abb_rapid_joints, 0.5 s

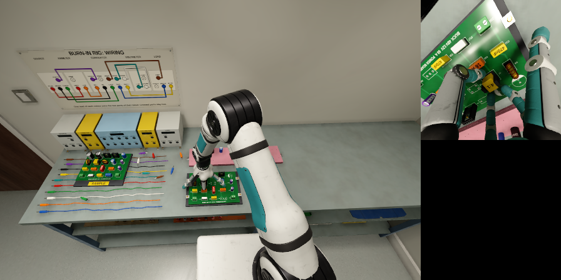R joints -24 48 109 0 23 24, 501 199 44, 0 0 -100, 100 0 0, 43, tips 0 -30 147, 103 -33 138, 17 24 147, -17 24 147, -104 -34 136. Torso joints 828. Base. Camera 21 185 921, 66 -3 -75, -4 -100 0
MoveAbsJ [-24.2,47.8,109.1,-0.2,23.0,24.2], vmax, fine, tool0;
g_MoveTo 43.3;
Set_thumb [0.0,-29.9,146.6];
Set_index [103.1,-33.5,137.6];
Set_middle [17.1,23.9,146.5];
Set_ring [-17.4,24.1,146.8];
Set_little [-104.1,-33.8,136.0];
Set_torso [827.7];
Set_base [0.0,0.0,0.0];

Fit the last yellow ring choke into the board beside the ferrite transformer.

MoveAbsJ [-23.7,44.9,110.0,-0.2,25.0,22.8], vmax, fine, tool0;
g_MoveTo 44.5;
Set_index [113.8,-36.7,128.1];
Set_middle [17.4,24.5,146.7];
Set_ring [-17.9,24.6,147.0];
Set_little [-112.8,-36.0,129.2];
Set_base [0.0,0.1,0.0];
